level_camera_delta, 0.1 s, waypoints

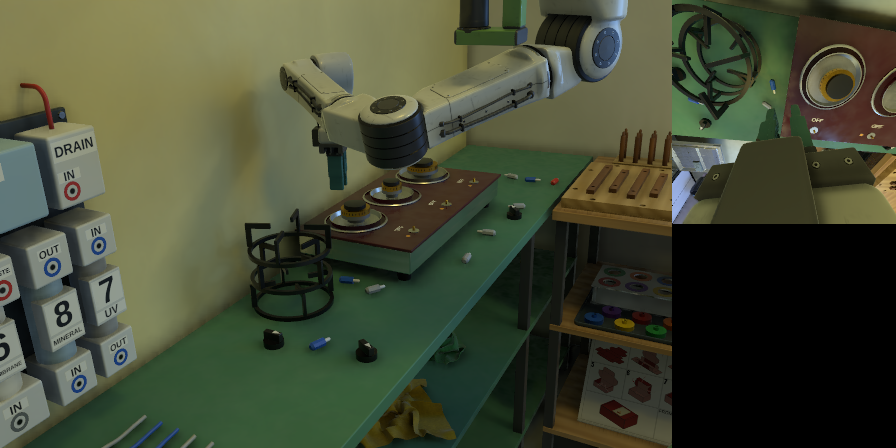R -20 442 1362, 0 100 0, 22 0 97, 20. Base. Camera 658, -2 37 93, 100 6 0

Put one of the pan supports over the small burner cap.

R453502403500493500500 B499500500
